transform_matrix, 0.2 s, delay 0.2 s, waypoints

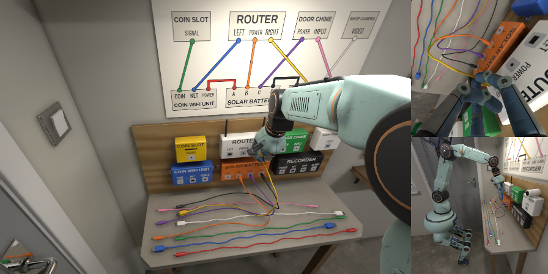R 542 -67 995, 28 -2 -96, 96 0 28, 12, tips 0 27 100, 6 -4 143, -7 -4 143. Base. Head -8 34. Camera 67 199 1428, 82 -11 -56, -13 -99 0
matrix: 0.004 0.959 0.284 0.542 1.000 0.001 -0.019 -0.067 -0.018 0.284 -0.959 0.995; gripper: 0.012; thumb: 0.000 0.027 0.100; index: 0.006 -0.004 0.143; middle: -0.007 -0.004 0.143
base: 0.000 0.000 0.000
head: -0.132 0.595

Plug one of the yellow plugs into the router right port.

matrix: 0.003 0.958 0.286 0.542 1.000 0.002 -0.017 -0.067 -0.017 0.286 -0.958 0.995; gripper: 0.020; index: -0.014 0.000 0.132; middle: 0.013 0.000 0.132
base: -0.001 0.000 0.000
head: -0.131 0.597
